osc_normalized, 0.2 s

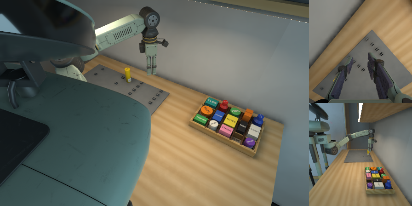R 734 33 144, 0 0 -100, -84 -54 1, 40. Base. Camera 27 -252 677, 66 24 -71, 35 -94 0

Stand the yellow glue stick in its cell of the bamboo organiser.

[0.042, 0.295, 0.001, 0.000, 0.000, 0.000, 0.33, 0.000, 0.000, 0.000]
